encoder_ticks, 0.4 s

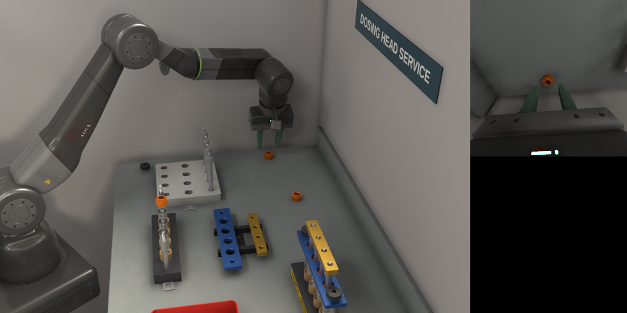R joints 12 52 50 15 73 -71, 712 -149 46, 14 22 -97, -83 56 1, 39. Torso joints 383. Camera -255 -1082 809, 58 64 -51, 73 -68 -2
2185,2642,2619,2214,2875,1235,39,383

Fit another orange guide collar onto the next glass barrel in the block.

2185,2643,2626,2215,2866,1233,39,383
